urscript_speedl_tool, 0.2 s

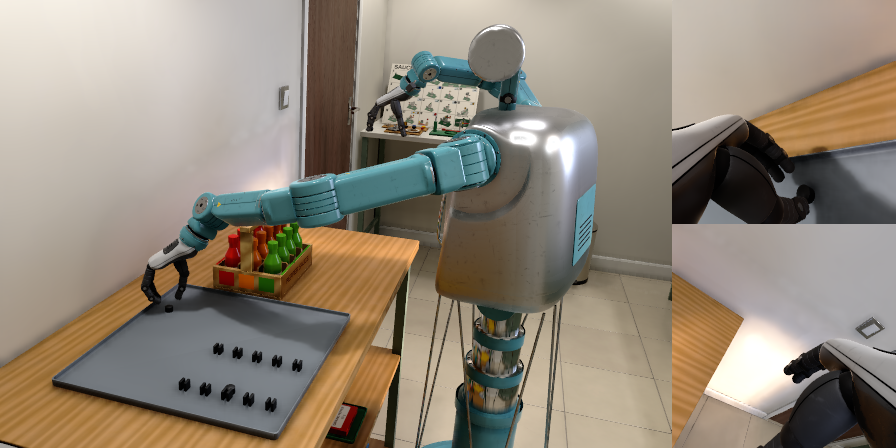R 166 340 1827, 0 100 0, -83 0 55, 96, tips 15 -12 123, 21 106 124, 4 106 125. L -351 618 1224, 0 100 0, 95 0 30, 29, tips 15 -25 124, 21 -69 125, 4 -69 125. Base. Camera 664, 1 33 94, 100 -4 0

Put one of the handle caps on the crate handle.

speedl(in_tool([0.000, 0.000, 0.000, 0.00, 0.00, 0.00]), a=5) # right
rq_move(0) # right
set_thumb([0.000, 0.000, 0.000]) # right
set_index([0.000, 0.000, 0.000]) # right
set_middle([0.000, 0.000, 0.000]) # right
speedl(in_tool([0.001, 0.000, 0.080, 0.00, 0.00, 0.00]), a=5) # left
rq_move(200) # left
set_thumb([0.000, -0.016, 0.000]) # left
set_index([0.000, 0.016, 0.000]) # left
set_middle([0.000, 0.020, 0.000]) # left
set_base([0.000, 0.000, 0.00])
